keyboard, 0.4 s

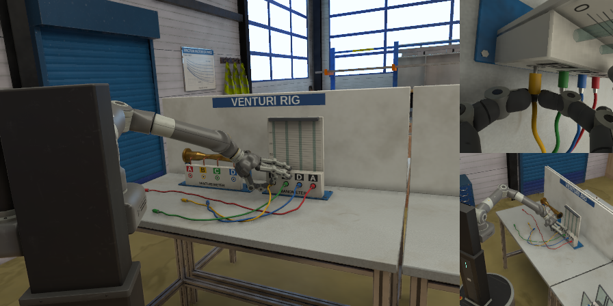R 142 421 1376, 70 71 11, 69 -64 -33, 7, tips 0 -18 158, 30 95 176, 0 12 161, -30 95 176. Base. Camera 479, -1 20 98, 100 6 0

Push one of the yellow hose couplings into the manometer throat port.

> d3 w4 x7 thumb 0 1 -1 middle 0 -1 -2
